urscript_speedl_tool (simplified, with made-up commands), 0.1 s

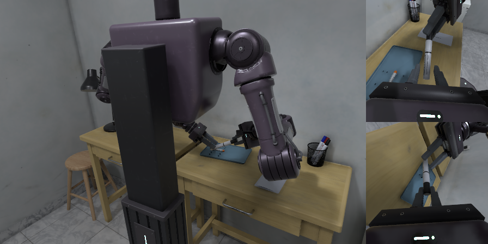R 210 519 1035, -43 58 69, -19 -81 56, 17. L 110 550 1070, 75 60 -27, -34 0 -94, 36. Base. Camera 656, -3 37 93, 100 7 0

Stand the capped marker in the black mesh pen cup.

right: speedl(in_tool([0.000, 0.000, 0.000, 0.00, 0.00, 0.00]), a=5)
right: rq_move(255)
left: speedl(in_tool([0.003, 0.006, -0.137, 0.00, 0.00, 0.00]), a=5)
left: rq_move(172)
set_base([0.000, 0.000, 0.00])
